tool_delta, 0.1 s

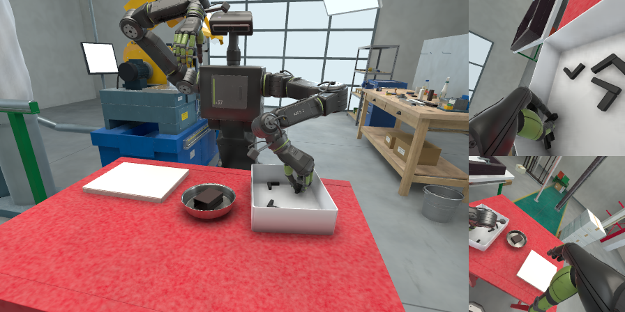R -135 9 912, 0 100 0, -22 0 -97, 96, tips 15 -12 123, 21 106 124, 4 106 125, -13 107 122, -28 104 102. L 206 370 688, 21 94 26, -79 0 61, 0, tips 15 -35 124, 16 -56 126, 6 -44 67, -10 -41 60, -21 -40 54. Camera 399, 1 36 93, 100 -1 0

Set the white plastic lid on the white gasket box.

R500500500500500500500 L516489493495502487501t501494498i501506498m500500500r500500500l500500500
